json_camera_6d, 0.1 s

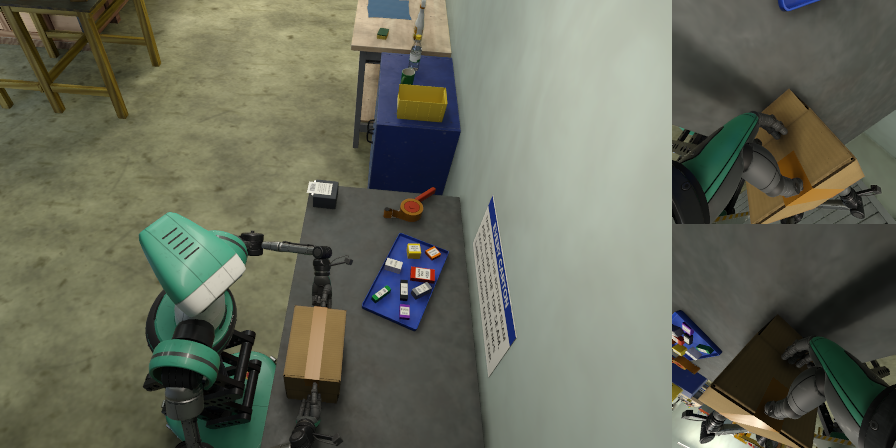R -66 554 1540, 6 -75 66, 6 66 75, 72, tips 15 4 125, 21 90 126, 4 90 125, -12 91 122, -28 93 108. L -41 324 1733, -6 76 -64, -7 -65 -76, 72, tips 15 -3 124, 24 -90 125, 6 -90 125, -10 -40 66, -22 -39 60. Base. Camera 2457, 3 -65 -76
{"right": {"position": [-0.066, 0.554, 1.540], "rotation": [0.996, 0.006, -0.084, 0.059, 0.659, 0.750], "gripper": 0.072, "thumb": [0.015, 0.004, 0.125], "index": [0.021, 0.090, 0.126], "middle": [0.004, 0.090, 0.125], "ring": [-0.012, 0.091, 0.122], "little": [-0.028, 0.093, 0.108]}, "left": {"position": [-0.041, 0.324, 1.733], "rotation": [0.996, 0.002, -0.090, -0.067, -0.647, -0.759], "gripper": 0.072, "thumb": [0.015, -0.003, 0.124], "index": [0.024, -0.090, 0.125], "middle": [0.006, -0.090, 0.125], "ring": [-0.010, -0.040, 0.066], "little": [-0.022, -0.039, 0.060]}, "base": [0.000, 0.000, 0.000]}

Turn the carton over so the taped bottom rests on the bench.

{"right": {"position": [-0.066, 0.553, 1.541], "rotation": [0.996, 0.006, -0.084, 0.060, 0.658, 0.750], "gripper": 0.072, "thumb": [0.015, 0.004, 0.125], "index": [0.021, 0.090, 0.126], "middle": [0.004, 0.090, 0.125], "ring": [-0.012, 0.091, 0.122], "little": [-0.028, 0.093, 0.108]}, "left": {"position": [-0.042, 0.325, 1.732], "rotation": [0.996, 0.002, -0.089, -0.066, -0.649, -0.758], "gripper": 0.072, "thumb": [0.015, -0.003, 0.124], "index": [0.024, -0.090, 0.125], "middle": [0.006, -0.091, 0.125], "ring": [-0.010, -0.041, 0.066], "little": [-0.021, -0.040, 0.060]}, "base": [0.000, 0.000, 0.000]}
